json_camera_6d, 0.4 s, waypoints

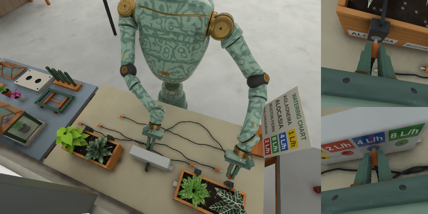R -63 233 862, -23 95 20, -94 -27 22, 13. L 339 332 734, -25 93 27, -92 -31 22, 13. Base. Camera 902, -4 -54 -84
{"right": {"position": [-0.063, 0.233, 0.862], "rotation": [-0.259, 0.135, -0.956, -0.939, -0.268, 0.217], "gripper": 0.013}, "left": {"position": [0.339, 0.332, 0.734], "rotation": [-0.292, 0.198, -0.936, -0.924, -0.312, 0.222], "gripper": 0.013}, "base": [0.000, 0.000, 0.000]}

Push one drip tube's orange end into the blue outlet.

{"right": {"position": [-0.069, 0.248, 0.855], "rotation": [-0.257, 0.130, -0.958, -0.939, -0.268, 0.215], "gripper": 0.000}, "left": {"position": [0.332, 0.351, 0.726], "rotation": [-0.286, 0.188, -0.940, -0.925, -0.310, 0.219], "gripper": 0.000}, "base": [0.000, 0.000, 0.000]}
